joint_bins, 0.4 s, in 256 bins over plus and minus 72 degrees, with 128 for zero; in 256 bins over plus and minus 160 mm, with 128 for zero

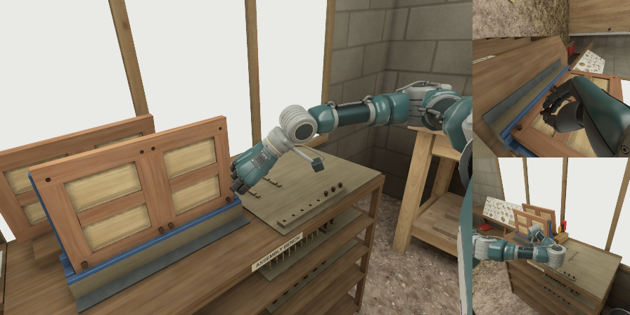R joints 63 73 -70 121 68 -44 -49, 533 -213 186, 65 -22 -72, 13 98 -18, 4, tips 15 37 124, 24 56 126, 6 57 125, -10 42 56, -22 41 51. Torso joints 710. Base. Camera 174 297 567, 53 -73 -43, -83 -55 -8

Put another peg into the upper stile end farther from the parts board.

133 95 128 126 85 107 152 0 128 128 128 128 128 128 128 128 128 128 128 128 128 128 128 128 128 128 128
